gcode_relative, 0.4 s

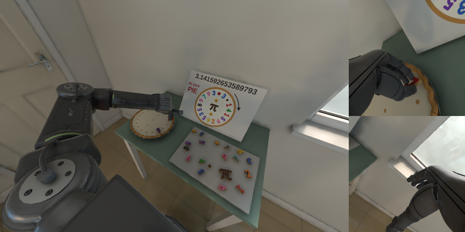R 521 -318 328, 0 0 -100, 100 0 0, 81, tips 13 -10 103, 18 89 104, 3 90 105, -11 90 102, -24 88 86. L 525 352 85, 0 0 -100, -89 -45 0, 9, tips 13 -28 104, 20 -49 105, 5 -50 105, -8 -34 50, -18 -34 45. Base. Camera 121 47 584, 59 41 -69, 57 -82 0

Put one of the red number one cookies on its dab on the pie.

T2 G91 G1 X3.5 Y13.2 Z-7.6 A-0.1 B-0.2 C1.9 S0.0
